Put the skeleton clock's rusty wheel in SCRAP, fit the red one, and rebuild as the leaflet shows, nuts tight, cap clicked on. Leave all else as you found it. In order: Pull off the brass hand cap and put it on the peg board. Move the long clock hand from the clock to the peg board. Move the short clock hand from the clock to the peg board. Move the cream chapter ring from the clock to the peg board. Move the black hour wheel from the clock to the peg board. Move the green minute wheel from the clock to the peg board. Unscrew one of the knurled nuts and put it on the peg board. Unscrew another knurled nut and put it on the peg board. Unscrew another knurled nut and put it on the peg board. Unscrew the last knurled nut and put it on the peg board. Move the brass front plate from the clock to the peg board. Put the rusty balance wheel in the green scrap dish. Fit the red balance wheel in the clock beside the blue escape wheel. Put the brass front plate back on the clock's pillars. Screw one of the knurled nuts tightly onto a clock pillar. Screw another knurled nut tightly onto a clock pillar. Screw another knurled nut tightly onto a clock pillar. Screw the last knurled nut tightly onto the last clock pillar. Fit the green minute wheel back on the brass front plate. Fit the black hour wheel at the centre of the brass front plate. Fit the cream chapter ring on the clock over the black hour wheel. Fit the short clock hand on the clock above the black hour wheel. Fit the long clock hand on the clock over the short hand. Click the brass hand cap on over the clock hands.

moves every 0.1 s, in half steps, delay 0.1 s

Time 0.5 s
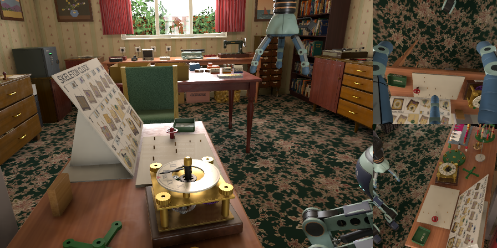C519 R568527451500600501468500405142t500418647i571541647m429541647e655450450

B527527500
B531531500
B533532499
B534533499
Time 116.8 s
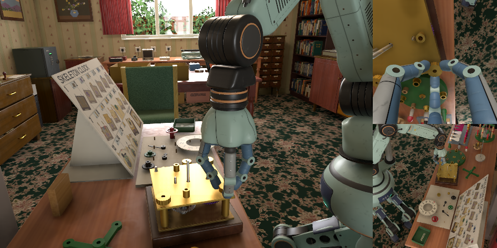C519 R518567355500600500590500456019t500482646i515509646m484509646e576464406

R500498500500386500500
R501498502499386503500
R500498500498394501500
R498498501500434500500
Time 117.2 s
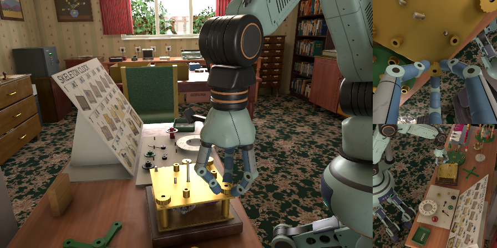C519 R518567355500600500593500538019t500482646i515508646m485509646e576464406

R498498501500476500500
hold
hold
R500498500500502500500t500506497i492494496m508496496
R500498500500506500500t500502499i497498499m503499499
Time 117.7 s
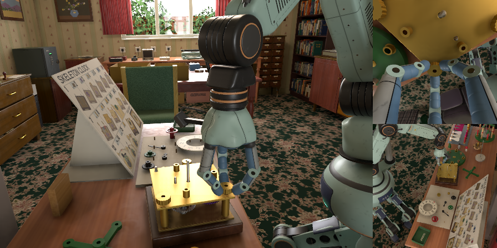C519 R518567355500600500583500555019t500482646i515508646m485509646e576464406

R500498500500508500500t500499500i501500500m499501500
R500498500500516500500t500497500i503502500m497501500
R500498500500554500500t500497500m498501500
R500500500500596500500
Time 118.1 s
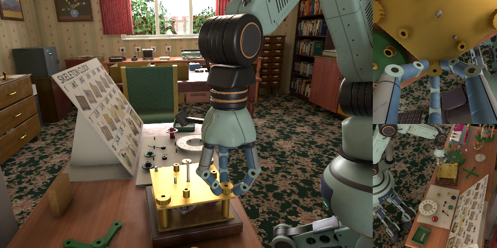C519 R518567355500600500587500549024t500480646i517509647m483510646e576464406

R500500500500614500500i502501500m499501500
R500500500502618499500t500499500i502501500m499501500
R500500500502620499500m498501500
R500502500500620500500i501501500
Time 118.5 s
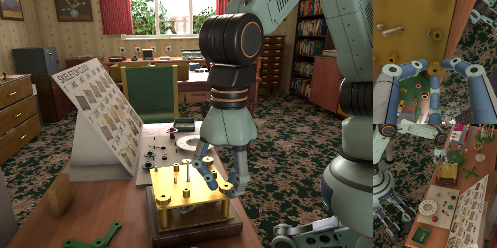C519 R518567355500600500596500473028t500478646i519511647m481511646e576464406

R500500500500620500500
R500500500499620498500
R500500500499620498500
R500500500500618500500
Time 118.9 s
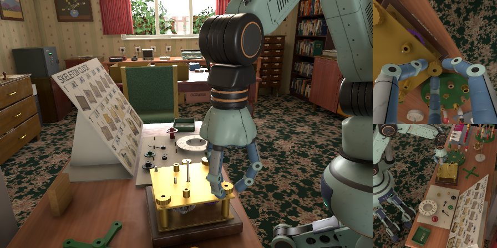C519 R518567355500600500539500408030t500477646i520511647m480512646e576464406

R500500500502618499500
R500500500502620499500
R500500500500622500500
R500500500500620500500
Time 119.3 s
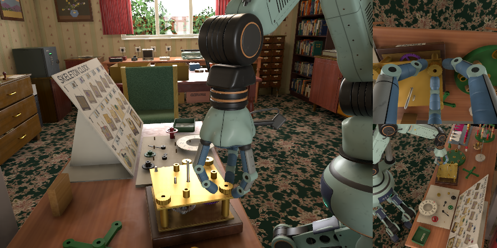C519 R518567355500600501453500412030t500477646i520512647m480512646e576464406

R500500500500618500500
R500500500500620500500
R500500500500618500500
R500500500499620498500
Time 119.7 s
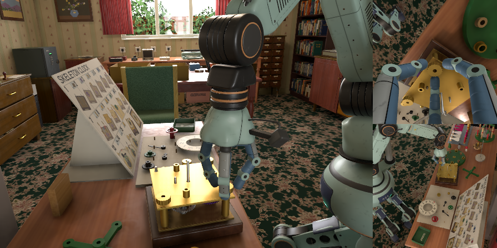C519 R518567355500600500402500481030t500477646i520512647m480512646e576464406

R500500500499618498500
R500500500500620500500
R500500500500620500500
R500500500500622500500
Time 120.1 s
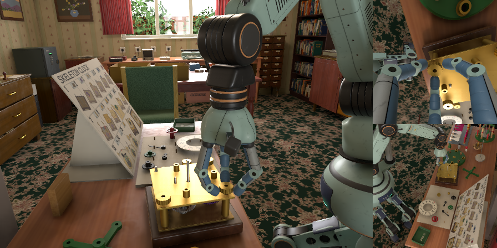C519 R518567355500600500423500564030t500477646i520512647m480512646e576464406

R500500500500620500500
R500500500502618499500
R500500500502620499500
R500500500500610500500
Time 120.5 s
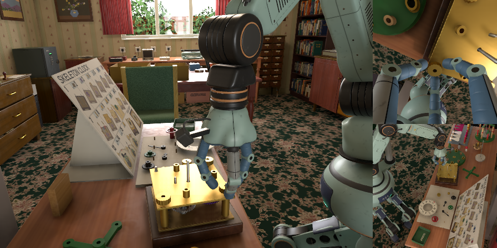C519 R518567355500600500503500600030t500477646i520512647m480512646e576464406

R500500500500568500500
R500500500500526500500
R500500500
hold
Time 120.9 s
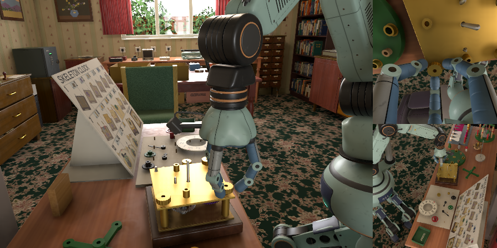C519 R518567355500600500554500584030t500477646i520512647m480512646e576464406

Rt500504500i496498500m504498500
R500500500500496500500
R500502500500484500500t500504500i496498500m504498500
R500502500500448500500t500499500i495497500m504497500
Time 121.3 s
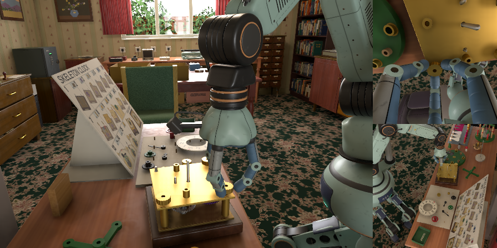C519 R518567355500600500551500586024t500480646i517510647m483510646e576464406

R501500502500410500500m504497500
R500500500500394500500t500502499i497498498m503499498
R500500500500390500500t500509497i492495495m509496495
R500500500498388501500t500514495i486492492m514493492
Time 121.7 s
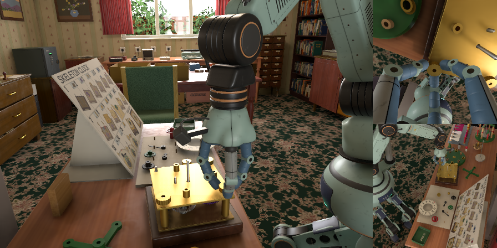C519 R518567355500600500489500599021t500480646i515509647m484508647e576464406

R500500500498388501500t500513494i485491491m516492491
R500500500500388500500i485490491
R500500500500388500500m515493492
R500498500500386500500
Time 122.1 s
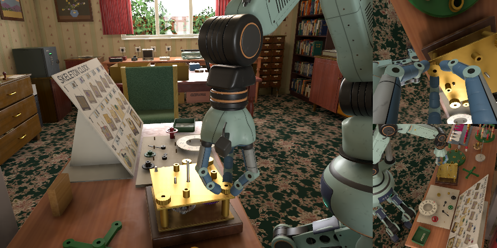C519 R518567355500600500419500559019t500482646i515509646m485508646e576464406

R500498500500388500500
R500500500500390500500
R500498500498390501500
R500498500498388501500
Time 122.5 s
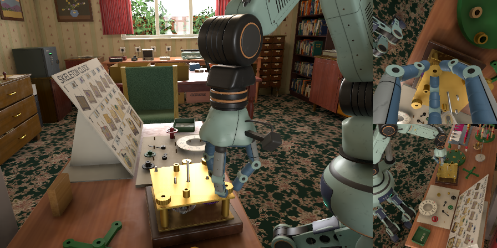C519 R518567355500600500402500479019t500482646i515509646m485508646e576464406

R500498500500388500500
R500498500500390500500
R500498500500388500500
R500498500498390501500
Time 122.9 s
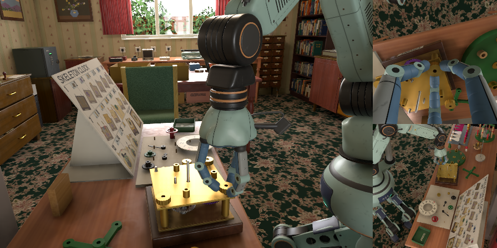C519 R518567355500600500449500414019t500482646i515509646m485508646e576464406

R500498500498388501500
R500498500501390502500
R500498500501388502500
R500498500500388500500
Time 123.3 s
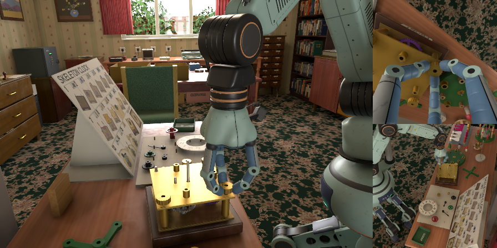C519 R518567355500600500530500405019t500482646i515509646m485508646e576464406

R500498500500390500500
R500498500498388501500
R501496502498388501500
R501496502500390500500
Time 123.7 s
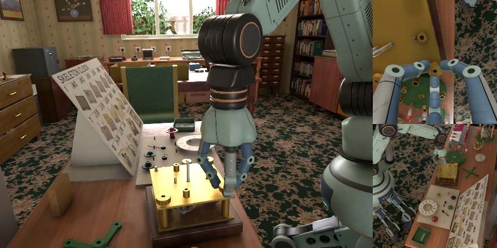C519 R518567355500600500591500457019t500482646i515509646m485509646e576464406

R500498500501388502500
R500498500500388500500
R500498500500396500500
R500498500500436500500
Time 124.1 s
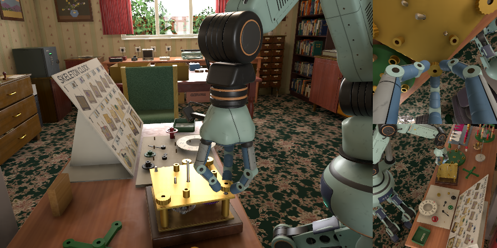C519 R518566355500600500593500538019t500482646i515508646m485509646e576464406

R502500499500476500500
hold
R500500500
R500496500500502500500
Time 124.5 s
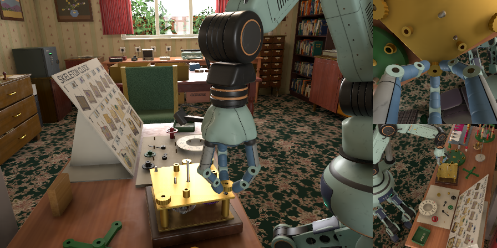C519 R518566355500600500583500555019t500482646i515508646m485509646e576464406

R500484500500512500500
R499470503500526500500
R494456514500558500500
R488446529500588500500
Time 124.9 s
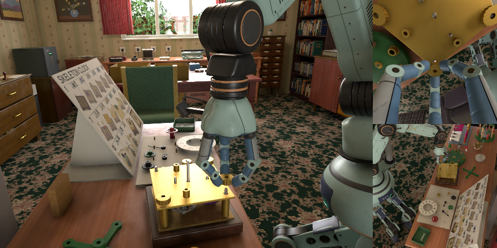C519 R518562355500600500591500542019t500482646i515508646m485509646e578463407

R480456544500602500500
R474472559500608500500
R473486564502606499500
R471494565502606499500
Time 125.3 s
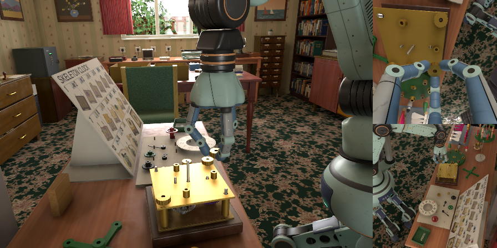C519 R513554366500600500595500468019t500482646i515508646m485509646e580461413

R471498565500608500500
R472500567500608500500
R472500567502606499500
R471502565502608499500
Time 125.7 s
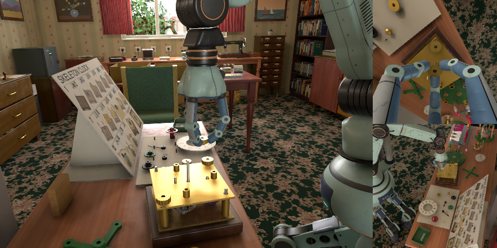C519 R507553380500600500542500409019t500482646i515508646m485509646e580460417

R472508562500606500500
R474516561500606500500
R477532555502608499500
R480548544502606499500
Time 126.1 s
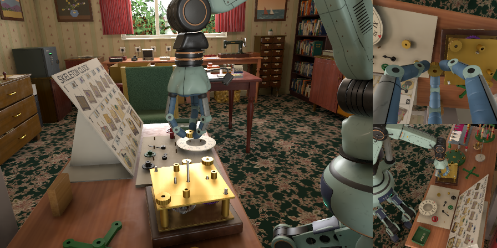C519 R501556394500600499464500407019t500482646i515508646m485509646e579461421

R487560527500606500500
R494566514500608500500
R497572506502610499500
R498570501502600499500
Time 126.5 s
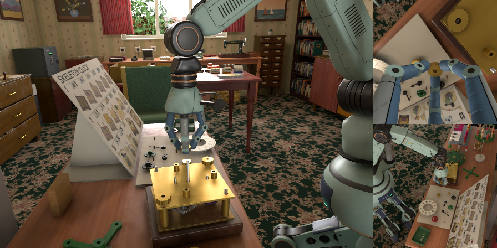C519 R499569399500600500408500462019t500482646i515508646m485509646e573464422

R500564500500568500500i484491491m514491492
R502554499501534502500
R502538499
R500524500
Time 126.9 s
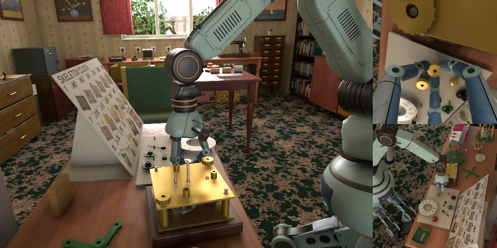C519 R499583399500600501400500504019t500482646i515508646m485508646e567468420

R500510500498500501500
R500504500
hold
hold
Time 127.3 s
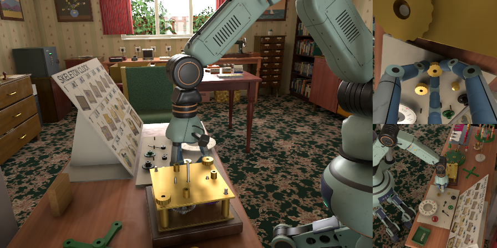C519 R499585399500600500400500504019t500482646i515509646m485508646e566469420

hold
R500500500
R500502500
R500504500
R500506500
R500500500
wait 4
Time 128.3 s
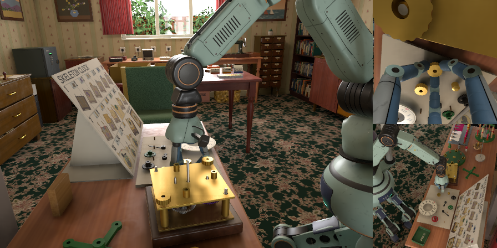C519 R499585399500600500400500504019t500482646i515509646m485508646e566469420

hold
Rt500506497i491495495m508495496
Rt500501500i499499500m501500500
Rt500498500i502501500m498501500
R500500500t500496500i503502500m497502500
Rt500495500i506503500m495503500
Rt500495500i505503500m495503500
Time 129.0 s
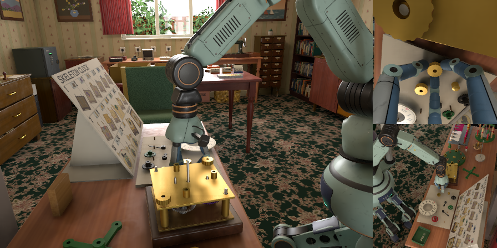C519 R499585399500600500400500504025t500479646i518510646m482510646e566469420

hold
hold
hold
R500498500t500500501
R500488500
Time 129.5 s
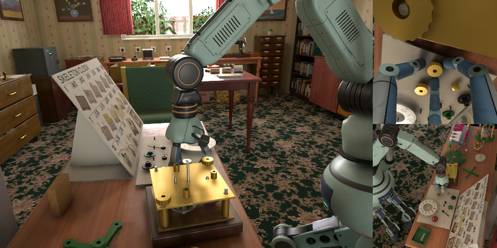C519 R499585399500600500400500504035t500475646i522513646m478512646e566469420

R500470500
R500448500500512500500
R500428500500540500500
R500414496500566500500
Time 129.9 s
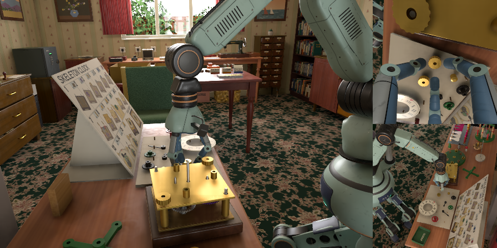C519 R499577400500600500401500511035t500475647i522513646m478513646e569467421

R499410489499580498500
R495416469499588498500
R488430439501596497500
R483456412501598497500
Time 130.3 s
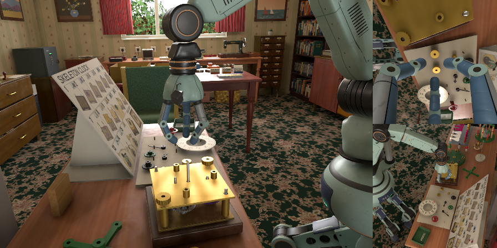C519 R498558395500600500425500567035t500475647i522513646m478513646e575463421

R482480397500602500500
R481494390500604500500
R480500389500604500500
R480504389500604500500
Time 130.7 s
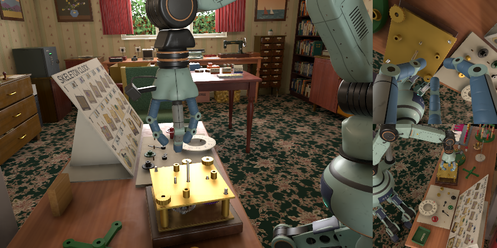C519 R494553372500600501492499600035t500475647i522513646m478513646e570467412

R481508390498604501500
R483516407498592501500
R487528437498570501500
R494528467500546500500
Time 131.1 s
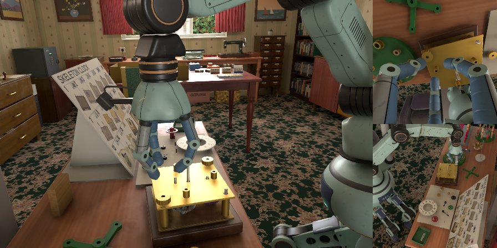C519 R490556351500600501559500581035t500475647i522513646m478513646e562477399

R498514488
R501502497498506501500
hold
hold
